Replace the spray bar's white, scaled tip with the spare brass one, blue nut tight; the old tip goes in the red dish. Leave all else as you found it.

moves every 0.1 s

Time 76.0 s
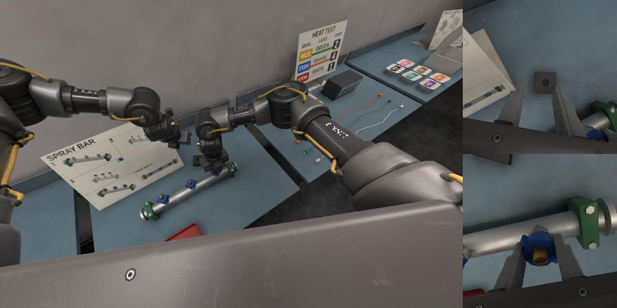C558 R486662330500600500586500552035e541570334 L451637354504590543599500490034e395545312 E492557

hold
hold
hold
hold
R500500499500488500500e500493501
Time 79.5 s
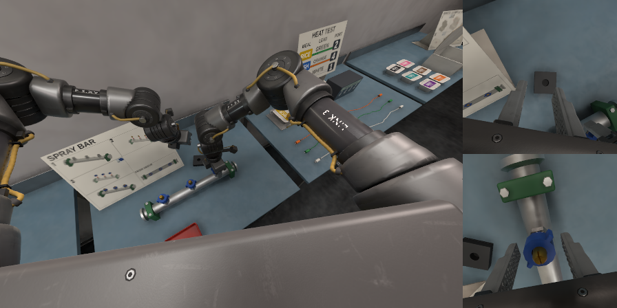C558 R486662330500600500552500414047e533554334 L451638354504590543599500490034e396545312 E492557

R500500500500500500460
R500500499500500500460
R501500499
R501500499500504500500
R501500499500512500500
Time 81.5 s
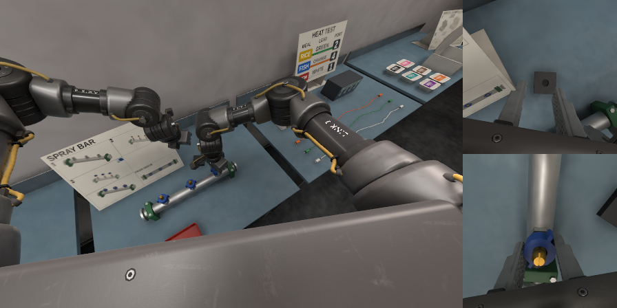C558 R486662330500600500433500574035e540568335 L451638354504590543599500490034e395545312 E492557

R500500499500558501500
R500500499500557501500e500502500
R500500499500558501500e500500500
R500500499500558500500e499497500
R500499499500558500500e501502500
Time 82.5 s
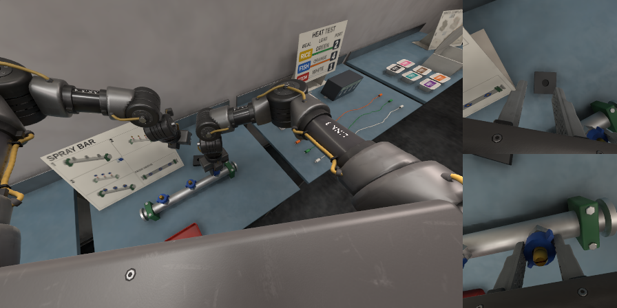C558 R486662330500600500585500552035e541570335 L451638354504590543599500490034e395545312 E492557

hold
hold
hold
R500499499500500500523
hold
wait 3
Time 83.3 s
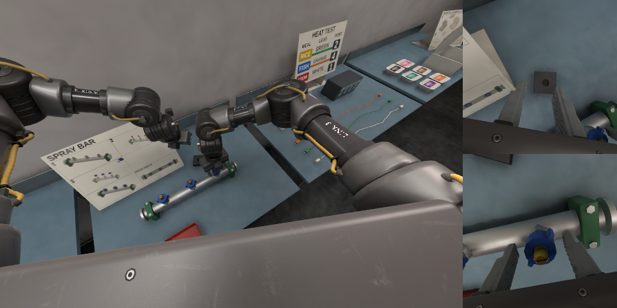C558 R485662330500600500586500552058e541570335 L451638354504590543599500490034e395545312 E492557

hold
R500500501500496500500
R500500501500477500500
R500500500500456500500
R500500499501446500500e494485501
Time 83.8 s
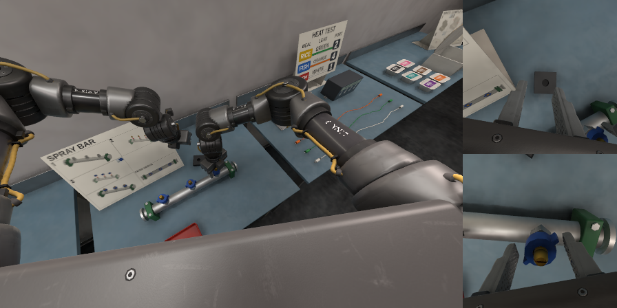C558 R485662330500600500557500582058e540568335 L451638354504590543599500490034e395545312 E492557

R501500500501443500500
R501499500500442500500
R500499500500442500500e492483500
R500500500500443500500
R500500500500443500500
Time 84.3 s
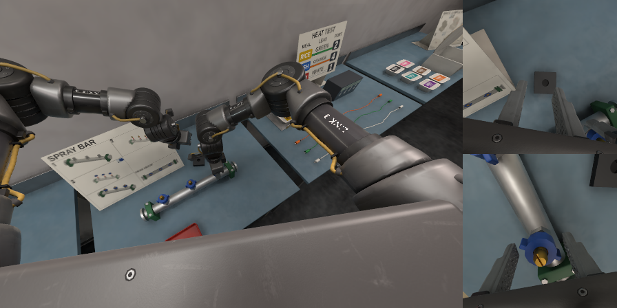C558 R485663330500600500458500591058e537560335 L451638354504590543599500490034e395545312 E492557

R500500500500443500500
R500499499500443500500
R500499500500443500500e493491499
R500500500500443500500e498495499
R501500500500443500500e500499500
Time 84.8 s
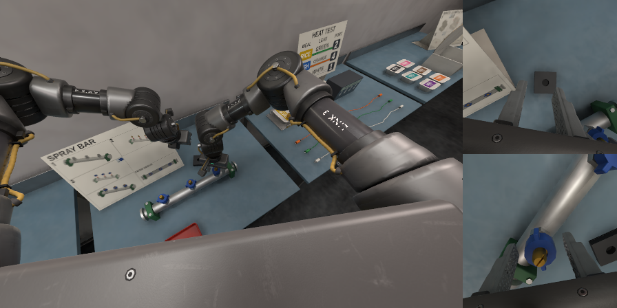C558 R486662330500600500401500510058e534555334 L451638354504590543599500490034e396546312 E492557

R500500500501442500500e499501500
R500500500501442500500e500502500
R500499500500443500500e500499500
R501500500500443500500e501502501
R500500499500443500500e500500500
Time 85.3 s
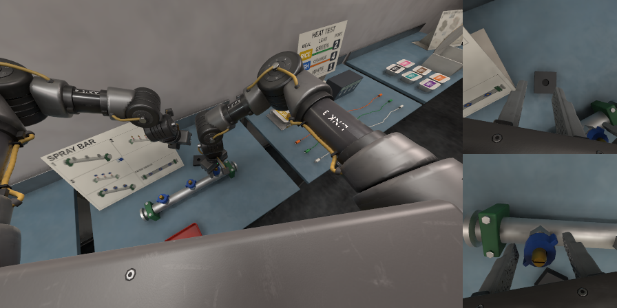C558 R486662330500600500441500419058e534554334 L451638354504590543599500490034e395545312 E492557

R500499500500443500500e500499500
R500500500500443500500e499500500
R500500500500442500500e500500500
R500499500500445500500e500500500
R500500500500458500500
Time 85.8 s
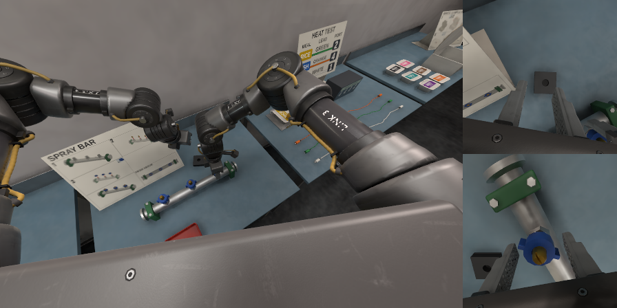C558 R486662330500600500537500407058e534555334 L451638354504590543599500490034e395546312 E492557

R500501500500474500500
R500500500500487500500
hold
hold
R500500500500501500460
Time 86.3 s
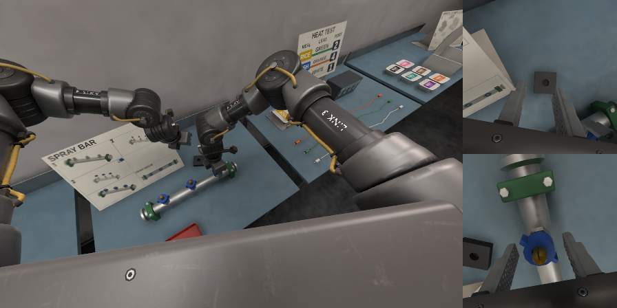C558 R485663330500600500552500415058e533554334 L451638354504590543599500490034e396546312 E492557

R500500500500501500460
R500500499500500500460
R501500499500500500460
R501500499500500500490
R501500499500500500490
R501500499500501500490
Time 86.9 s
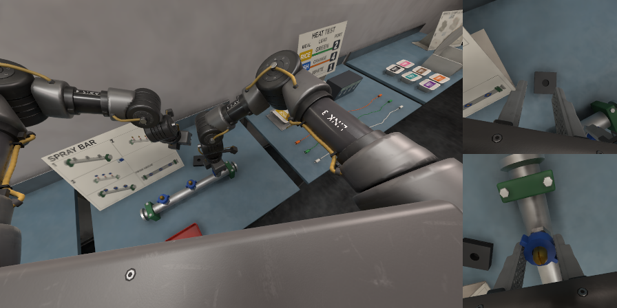C558 R486663330500600500552500414035e533554334 L451638354504590543599500490034e396546312 E492557

R501501499500508500500
R501501499500517500500
R501501499500533500500
R500501499500546500500
R501501499500553500500
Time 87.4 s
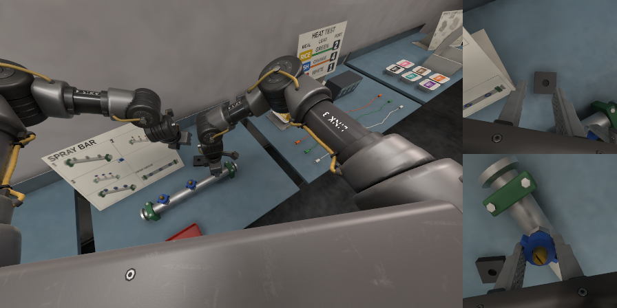C558 R486663330500600500511500401035e535557335 L451638354504590543599500490034e396546312 E492557

R501501499500555500500
R501501499500555500500
R501501499500556500500
R501501499500556500500
R501501499500555500500
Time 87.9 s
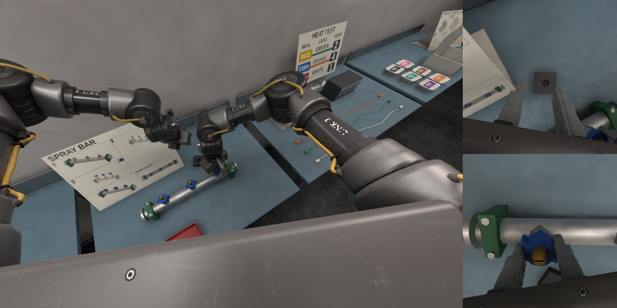C558 R486663330500600500423500436035e539566335 L451638354504590543599500490034e396546312 E492557

R501501499500555500500
R500500499500556500500e502506500
R500500499500555500500e500503500
R500500499500555500500e501497501
R500500499500554500500
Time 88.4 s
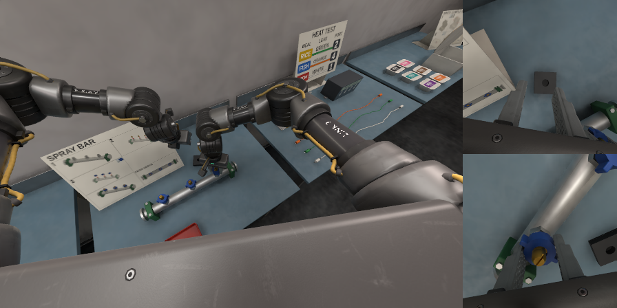C558 R485662330500600500404500529035e540568335 L451637354504590543599500490034e395545312 E492557

R500500499500554500500e500499500
R500500499500555500500e502500500
R500500499500553500500e500498500
R500500499500544500500e501500500
R500500499500535500500
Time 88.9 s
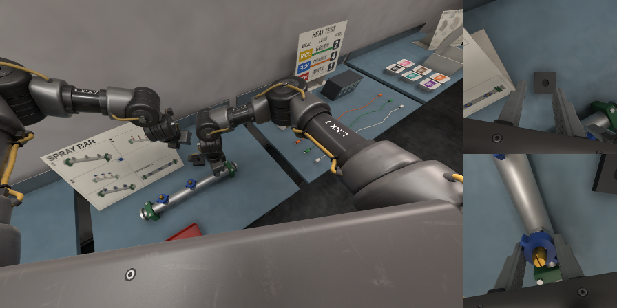C558 R486662330500600500465500594035e540568335 L451638354504590543599500490034e395545312 E492557

R500500499500530501500e500497501
R500500499500530501500
R501500499500531500500
R501500499500530500500
R500500499500520500500
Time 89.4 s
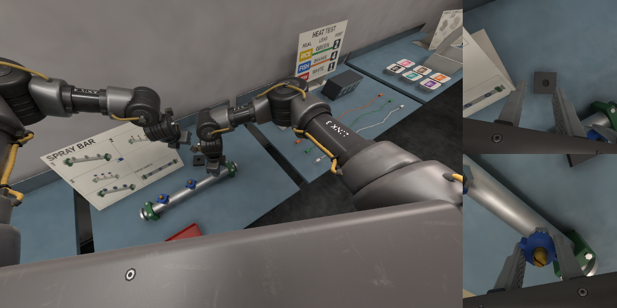C558 R486662330500600500514500599036e541569334 L451637354504590543599500490034e396545312 E492557

R500500499500510500500
hold
hold
R500500499500504500530
hold
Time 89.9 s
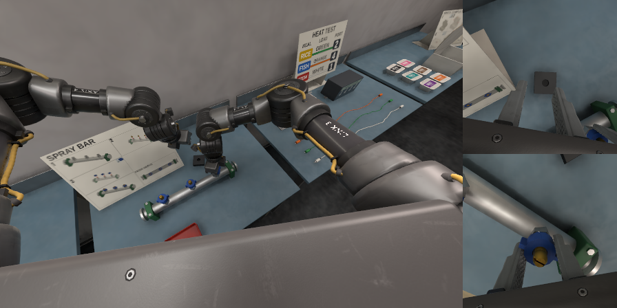C558 R485662330500600500520500598036e541569335 L451637354504590543599500490034e395545312 E492557

hold
hold
hold
hold
R501499500e500494501
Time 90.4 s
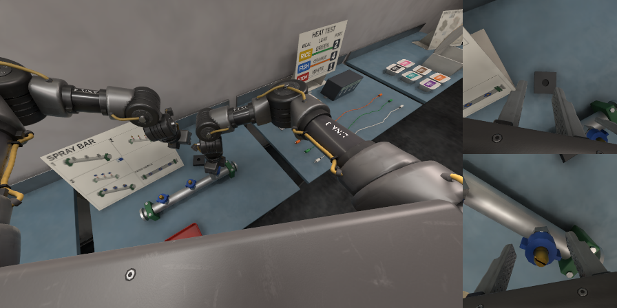C558 R485662330500600500523500597066e541570335 L451637354504590543599500490034e395545312 E492557

R501492500e497487502
R500482500e497478503
R500471500e498470504
R500463499e498459504
R500462500e499462504
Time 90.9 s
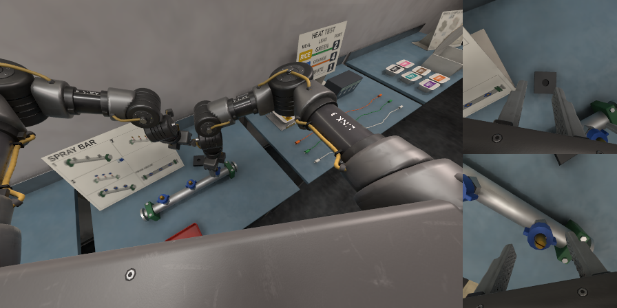C558 R486652330500600501523500597066e540558336 L451639354504590543599500490034e395546312 E492557

R500466500e501467502
R501475500e501474500
R500483500e499479499
R500493499e498490499
hold
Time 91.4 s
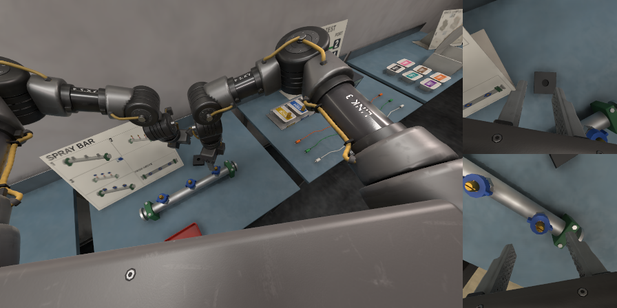C558 R486639330500600500523500597066e540544336 L451637354504590543599500490034e395545312 E492557

hold
hold
hold
hold
hold
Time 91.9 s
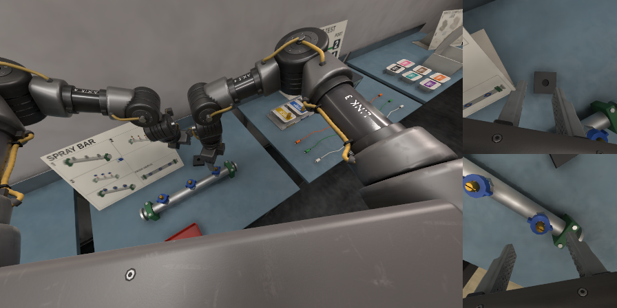C558 R486639330500600500523500597066e540544336 L451637354504590543599500490034e395545312 E492557

hold
hold
hold
hold
hold
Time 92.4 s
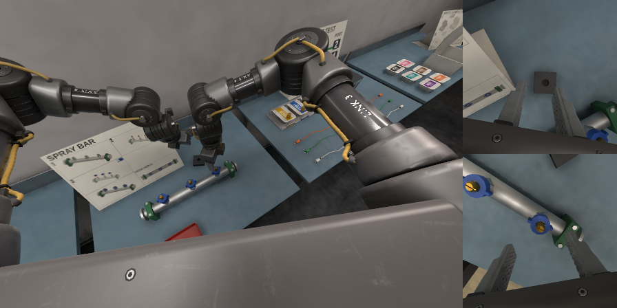C558 R486639330500600500523500597066e540544336 L451637354504590543599500490034e395545312 E492557

done
